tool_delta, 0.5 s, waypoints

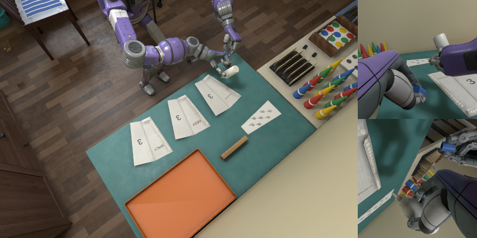R 247 893 593, 54 12 -83, 79 27 55, 30, tips 14 23 124, 24 68 125, 7 69 125, -10 43 56. L 266 922 731, -18 81 -56, -68 31 66, 3, tips 15 -34 124, 16 -58 125, 6 -45 62, -10 -43 56. Base. Camera 1021, 1 93 36, 100 -1 0

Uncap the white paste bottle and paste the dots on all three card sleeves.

R497473449500500500485t505534487i498482494m500485494r500500500 L500500500500500500497t504464482i507536479m500500500r500501500 B500500500
